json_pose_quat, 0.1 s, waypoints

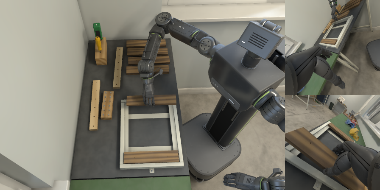R 380 -244 870, -11 5 -99, 51 86 -1, 54, tips 14 8 105, 18 74 106, 3 75 105, -11 74 102, -23 73 91. L 332 341 957, 0 0 -100, -50 87 0, 81, tips 13 10 103, 18 -89 104, 3 -90 105, -11 -90 102, -24 -88 86. Base. Camera 792 322 1993, -28 -46 -84, -85 53 0
{"right": {"position": [0.380, -0.244, 0.870], "rotation": [0.060, -0.263, -0.963, -0.011], "gripper": 0.054, "thumb": [0.014, 0.008, 0.105], "index": [0.018, 0.074, 0.106], "middle": [0.003, 0.075, 0.105], "ring": [-0.011, 0.074, 0.102], "little": [-0.023, 0.073, 0.091]}, "left": {"position": [0.332, 0.341, 0.957], "rotation": [0.000, -0.258, 0.966, -0.002], "gripper": 0.081, "thumb": [0.013, 0.010, 0.103], "index": [0.018, -0.089, 0.104], "middle": [0.003, -0.090, 0.105], "ring": [-0.011, -0.090, 0.102], "little": [-0.024, -0.088, 0.086]}, "base": [0.000, 0.000, 0.000]}

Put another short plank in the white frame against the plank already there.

{"right": {"position": [0.432, -0.162, 0.871], "rotation": [0.041, -0.266, -0.963, -0.010], "gripper": 0.039, "thumb": [0.013, 0.037, 0.099], "index": [0.018, 0.057, 0.105], "middle": [0.004, 0.066, 0.104], "ring": [-0.010, 0.070, 0.102], "little": [-0.023, 0.074, 0.091]}, "left": {"position": [0.331, 0.341, 0.957], "rotation": [-0.001, -0.261, 0.965, 0.000]}, "base": [0.000, 0.001, 0.001]}
